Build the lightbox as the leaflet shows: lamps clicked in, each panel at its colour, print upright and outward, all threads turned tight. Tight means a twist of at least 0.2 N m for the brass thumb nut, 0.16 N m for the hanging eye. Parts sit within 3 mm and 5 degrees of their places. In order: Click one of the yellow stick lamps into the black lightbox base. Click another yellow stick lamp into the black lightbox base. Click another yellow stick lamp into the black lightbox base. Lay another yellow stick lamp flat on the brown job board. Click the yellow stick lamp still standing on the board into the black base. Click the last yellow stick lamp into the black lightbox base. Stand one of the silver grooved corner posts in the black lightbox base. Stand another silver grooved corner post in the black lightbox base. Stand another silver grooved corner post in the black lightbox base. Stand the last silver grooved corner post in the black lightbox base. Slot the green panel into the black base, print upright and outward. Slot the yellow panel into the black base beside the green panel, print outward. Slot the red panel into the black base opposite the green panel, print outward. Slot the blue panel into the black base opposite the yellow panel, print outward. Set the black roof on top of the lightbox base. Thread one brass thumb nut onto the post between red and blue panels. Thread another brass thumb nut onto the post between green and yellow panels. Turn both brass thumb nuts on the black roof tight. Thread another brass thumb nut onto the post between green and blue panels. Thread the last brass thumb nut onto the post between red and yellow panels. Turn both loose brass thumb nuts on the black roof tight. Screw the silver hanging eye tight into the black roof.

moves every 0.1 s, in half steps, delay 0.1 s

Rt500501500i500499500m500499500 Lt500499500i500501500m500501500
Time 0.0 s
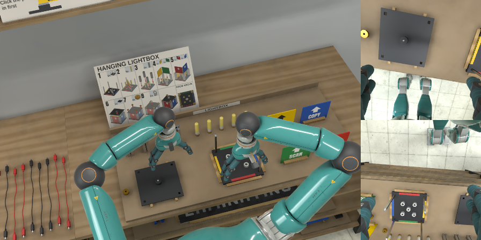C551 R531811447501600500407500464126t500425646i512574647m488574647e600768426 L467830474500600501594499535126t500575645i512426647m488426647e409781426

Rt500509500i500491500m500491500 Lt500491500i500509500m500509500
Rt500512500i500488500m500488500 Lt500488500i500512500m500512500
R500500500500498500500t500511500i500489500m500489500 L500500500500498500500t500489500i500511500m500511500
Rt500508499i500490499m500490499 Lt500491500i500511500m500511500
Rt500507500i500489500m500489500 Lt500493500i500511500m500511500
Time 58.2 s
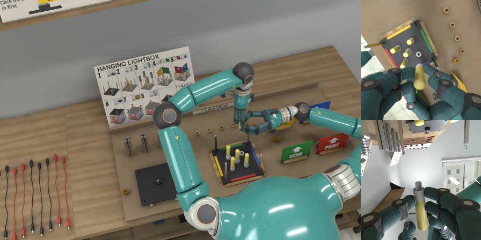C551 R535832509403500476524496403010t500485645i512511647m488512647e661846496 L534820511500600501530498596015t500517645i512485647m488485647e469769472

Lt500496501i500505500m500505500
Lt500496500i500505500m500505500
Rt500509496i500493497m500493497 Li500505500m500501500
R500500500500498500500t500502500i500499500m500499500 Lt500500499i500503500
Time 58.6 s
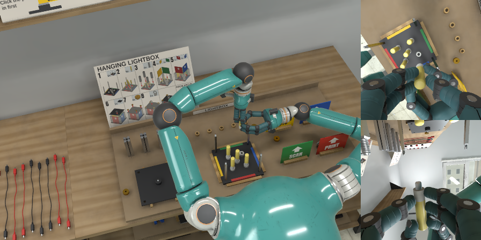C551 R535832509403500476524496403010t500485645i512511647m488512646e661846496 L534820511500600501530498596008t500514646i512490647m488489647e469769472

Rt500499500i500501500m500501500 Lt500494498i500503498m500505498
Rt500498500i500502500m500503500 Lt500488495i500507496m500510496
Rt500497500i500503500m500504500 Lt500487495
Rt500494500i500509500m500507500 Li500507497
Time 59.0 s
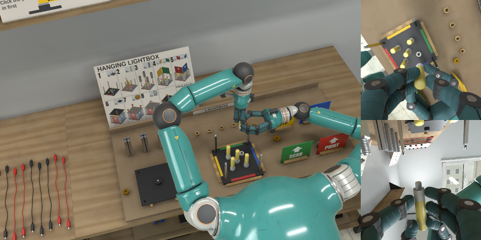C551 R535832509403500475525496403014t500482646i512513647m488514647e661846496 L534820511500600501529498596005t500513645i512491646m488490647e469769472

Rt500485500i500516500m500515500 Lt500490496
Rt500485500i500518500m500516500
R508500502m500513500
R528498508
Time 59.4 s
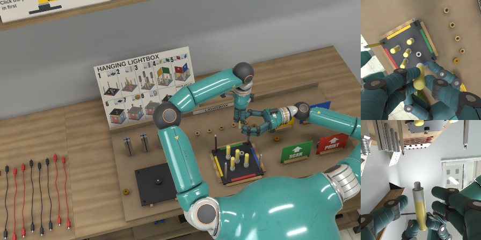C551 R536832509403500475525496403043t500469646i512529647m488528647e661846496 L534820511500600501529498596005t500512645i512491646m488490647e469769472

R547498512
R559498514501502498500
R564496517503502490500
R567494521506500474500
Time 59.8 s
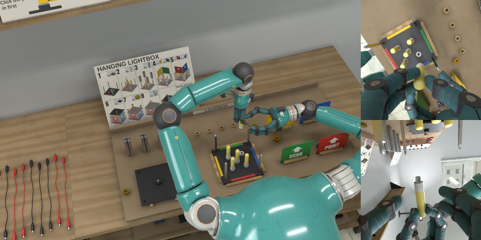C551 R546831512403502476524496403050t500466646i512533647m488533647e669842489 L534820511501600501529498596005t500512645i512491646m488490647e469769472

R564494522509498461500
R561494523513498452500
R558496521513498447500
R557494522514500445500
